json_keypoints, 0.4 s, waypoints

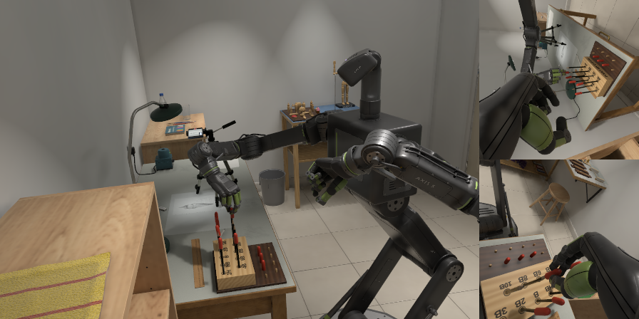R 488 -112 226, -1 0 -100, -53 85 0, 3, tips 15 37 124, 24 56 125, 6 54 125, -10 43 55, -22 42 51. L 373 262 401, 65 -18 -74, 28 96 2, 10, tips 18 -29 106, 18 -64 108, 7 -44 74, -10 -40 66, -21 -39 60. Base. Camera 788 1033 837, -27 -90 -34, -94 32 -8
{"right": {"points": [488.8, -111.6, 345.6, 493.7, -121.8, 225.6, 481.6, -102.3, 225.6], "thumb": [14.7, 36.9, 123.8], "index": [23.6, 55.9, 125.4], "middle": [6.2, 53.8, 125.3], "ring": [-9.8, 43.4, 55.4], "little": [-22.1, 41.7, 50.9]}, "left": {"points": [295.2, 283.9, 489.9, 377.4, 276.6, 401.6, 369.1, 248.3, 401.1], "thumb": [17.7, -29.5, 106.4], "index": [17.9, -64.2, 107.5], "middle": [6.5, -43.8, 74.1], "ring": [-9.7, -40.1, 66.0], "little": [-21.0, -38.7, 59.6]}, "base": [0.0, 0.0, 0.000]}

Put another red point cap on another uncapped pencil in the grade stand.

{"right": {"points": [489.2, -111.7, 335.4, 493.4, -120.6, 215.4, 482.8, -103.6, 215.4], "thumb": [15.8, 50.7, 119.0], "index": [21.7, 47.5, 122.3], "middle": [6.0, 47.0, 122.5], "ring": [-9.9, 43.7, 55.2], "little": [-21.6, 41.1, 51.6]}, "left": {"points": [295.2, 283.8, 489.9, 377.5, 276.7, 401.6, 369.1, 248.1, 401.1], "thumb": [17.7, -29.2, 106.3], "index": [17.9, -64.1, 107.5], "middle": [6.5, -43.3, 73.7], "ring": [-9.8, -40.1, 66.1], "little": [-20.7, -38.7, 59.6]}}
